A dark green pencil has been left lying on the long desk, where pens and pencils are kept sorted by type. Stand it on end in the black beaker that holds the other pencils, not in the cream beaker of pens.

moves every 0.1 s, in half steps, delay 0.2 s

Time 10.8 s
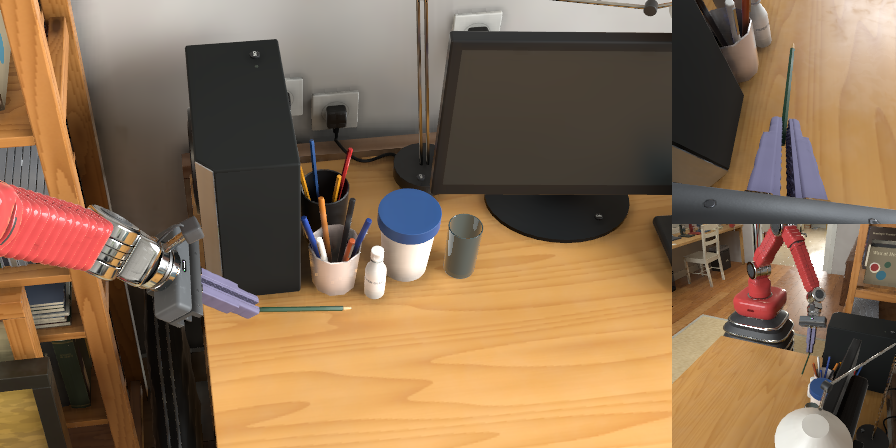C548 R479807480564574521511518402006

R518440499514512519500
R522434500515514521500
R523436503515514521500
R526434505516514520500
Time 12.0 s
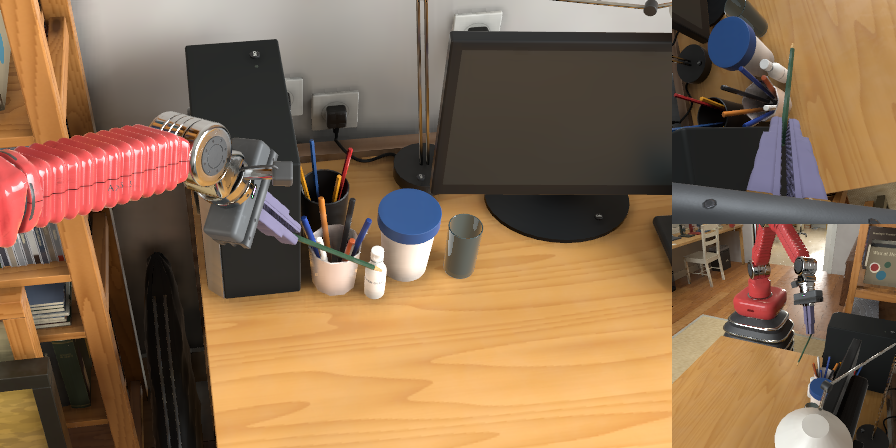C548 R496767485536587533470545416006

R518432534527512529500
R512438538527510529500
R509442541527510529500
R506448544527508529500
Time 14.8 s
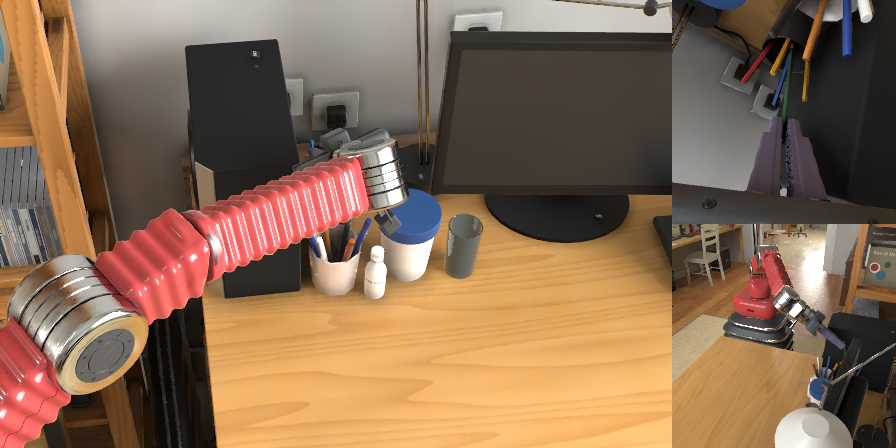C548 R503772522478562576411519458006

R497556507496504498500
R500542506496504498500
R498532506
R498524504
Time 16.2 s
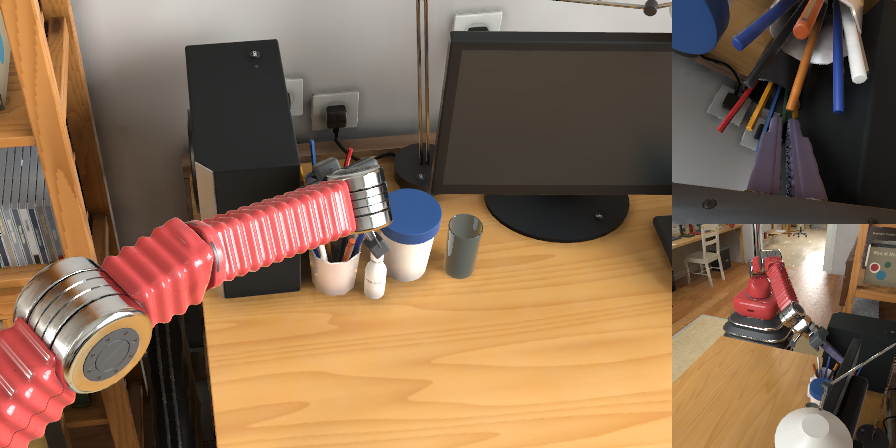C548 R502787524481565573411519459011

hold
R501494492
R503484484
R508470471
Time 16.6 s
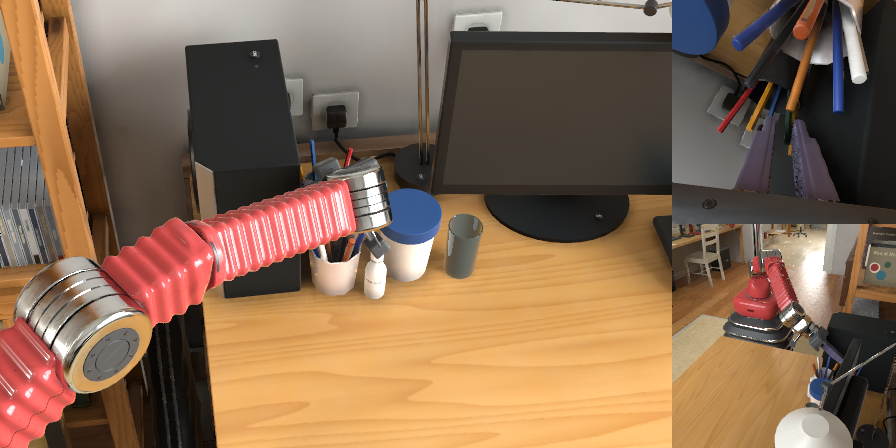C548 R502786524481565573411519459018

R510462461
R513452449
R514444441500500500517
R516438437
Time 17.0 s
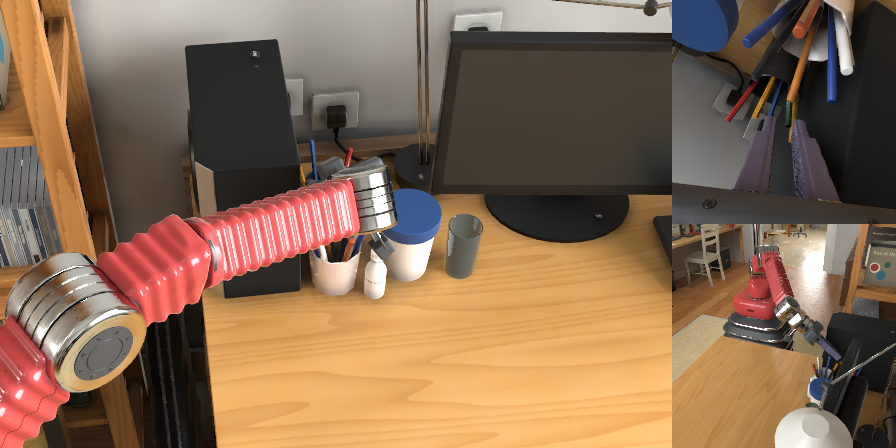C548 R504779516481565573411519460018

R516438437500500500522
R514448447
R512460457
R506474470
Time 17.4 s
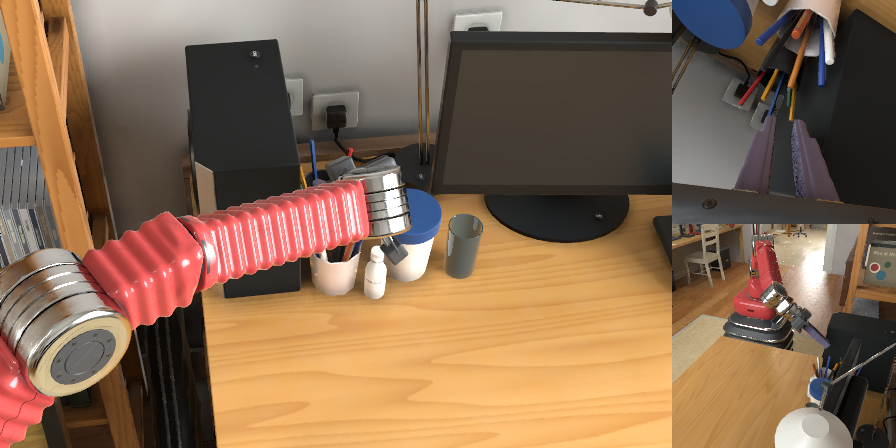C548 R507766504482565574410520460023

R504482480
R502490490
hold
hold
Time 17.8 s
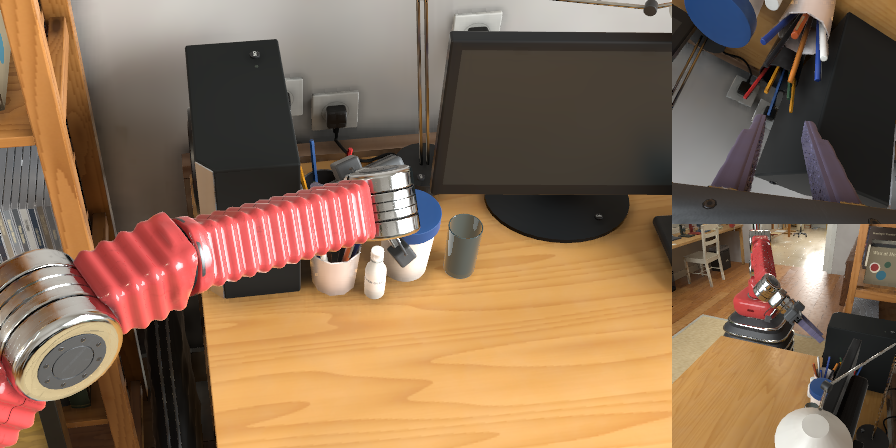C548 R508762500481565574410520460040

hold
hold
hold
hold
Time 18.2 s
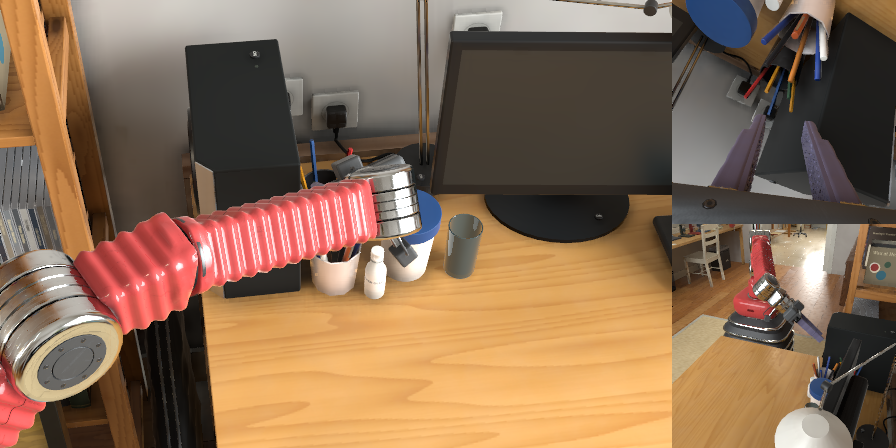C548 R508762500481565574411519460040

hold
hold
hold
hold
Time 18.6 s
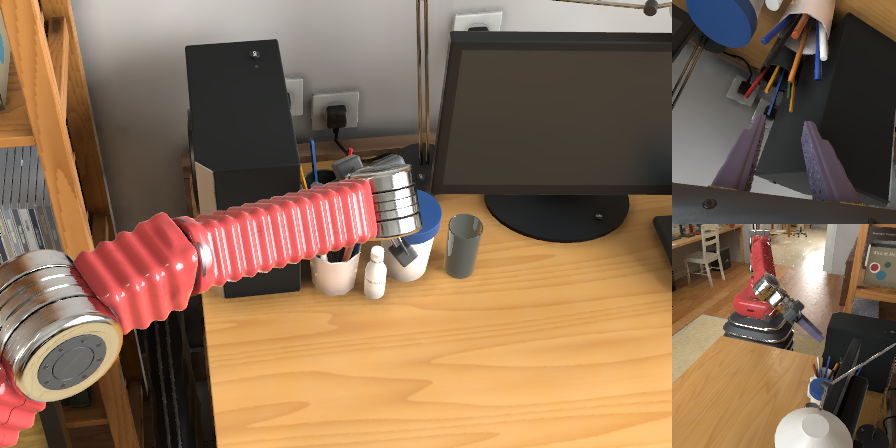C548 R508762500481565574411519460040

done
